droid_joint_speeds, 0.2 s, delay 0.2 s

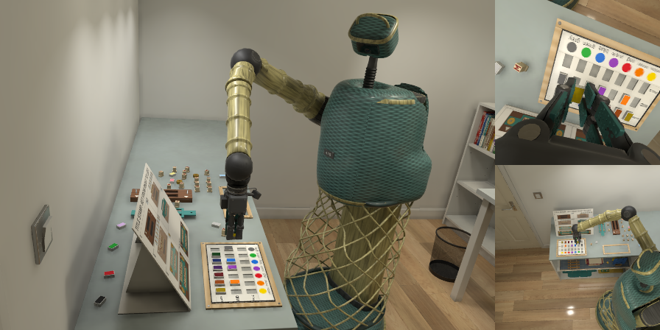R joints 118 -3 48 84 -50 -57 83, 743 191 103, -1 0 -100, 33 94 -1, 18. Torso joints 612. Base. Camera 1333 1163 799, -50 -78 -37, -86 50 9

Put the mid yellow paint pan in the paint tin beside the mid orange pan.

[-0.29, -0.41, 0.06, -0.80, 0.10, -0.30, -0.13, 1.00, 0.000, 0.000, 0.000, 0.00]
